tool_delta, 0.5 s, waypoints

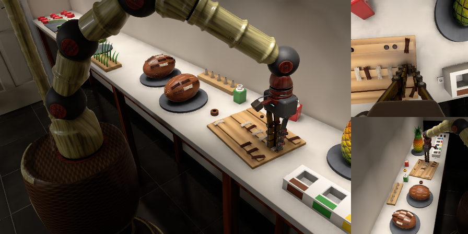R 260 620 731, 2 100 -2, 42 -3 -91, 16. Base. Camera 1510, -6 55 83, 99 11 0

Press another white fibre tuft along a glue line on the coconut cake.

R500501500500500500493 B500500500
